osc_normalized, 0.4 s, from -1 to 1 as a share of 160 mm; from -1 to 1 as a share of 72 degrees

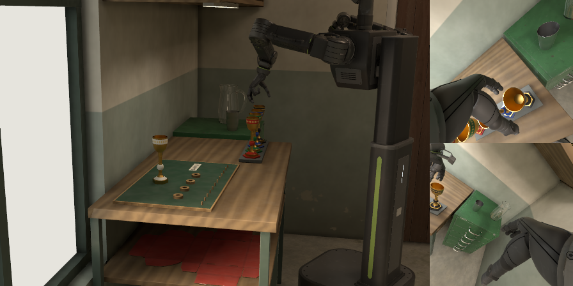R 441 -341 1184, 0 0 -100, 97 26 0, 81, tips 13 -10 103, 18 89 104, 3 90 105, -11 90 102, -24 88 86. L 526 62 995, -28 -21 -94, -73 -58 35, 70, tips 13 2 105, 20 -81 106, 5 -80 105, -8 -34 56, -18 -33 50. Base. Camera -1011 2184 1394, 63 -74 -23, -76 -65 1

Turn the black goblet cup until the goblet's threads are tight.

[0.000, 0.000, 0.000, 0.000, 0.000, 0.000, -1.00, 0.000, 0.000, 0.000, 0.000, 0.000, 0.000, 0.000, 0.000, 0.000, 0.000, 0.000, 0.000, 0.000, 0.000, 0.000, 0.029, -0.014, -0.227, -0.003, -0.005, 0.335, -0.24, 0.000, -0.106, 0.000, 0.000, 0.054, 0.000, 0.000, 0.053, -0.006, -0.006, 0.000, -0.012, -0.001, 0.000, -0.013, 0.000, 0.000, 0.000]
